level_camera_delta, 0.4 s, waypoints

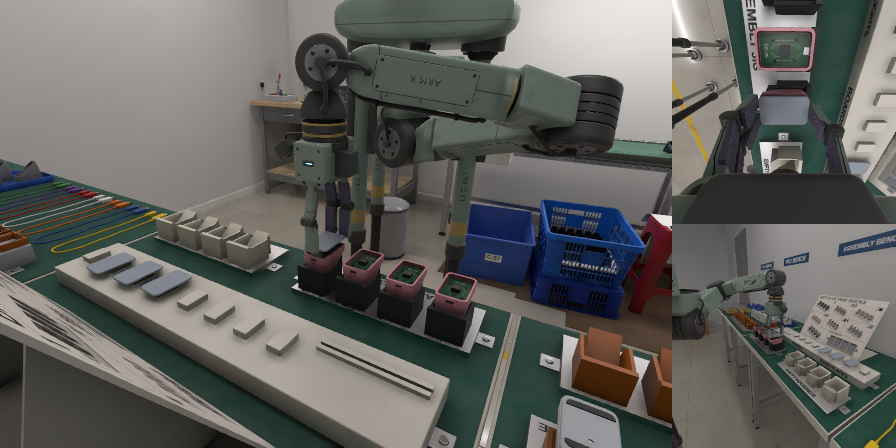R -15 241 526, 0 100 0, -52 0 -85, 63. Base. Camera 309, 0 39 92, 100 -1 0

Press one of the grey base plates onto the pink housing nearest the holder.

R499514501500500500492 B500500500
